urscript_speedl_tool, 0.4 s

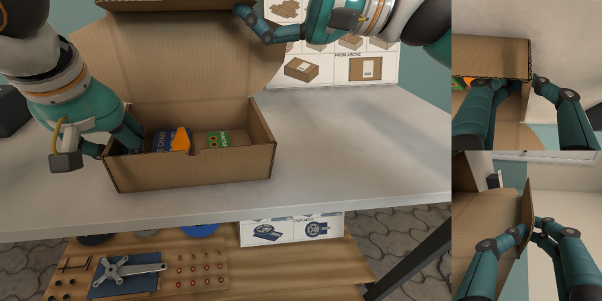R 26 29 359, -98 -3 18, 1 -100 -10, 0, tips 0 -7 145, 12 11 147, -12 4 145. L -170 218 259, -6 93 37, -99 -1 -15, 3, tips 0 8 144, 12 -12 146, -12 -12 146. Base. Head -8 39. Camera 1046, 0 63 78, 100 0 0

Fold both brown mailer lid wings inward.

speedl(in_tool([0.013, -0.024, -0.005, -0.22, -0.06, -0.67]), a=5) # right
rq_move(255) # right
set_thumb([0.000, 0.000, 0.000]) # right
set_index([0.000, 0.000, 0.000]) # right
set_middle([0.000, 0.004, 0.000]) # right
speedl(in_tool([0.000, 0.000, 0.000, 0.00, 0.00, 0.00]), a=5) # left
rq_move(255) # left
set_thumb([0.000, 0.000, 0.000]) # left
set_index([0.000, 0.000, 0.000]) # left
set_middle([0.000, 0.000, 0.000]) # left
set_base([0.000, 0.000, 0.000])
set_head([0.00, 0.00])
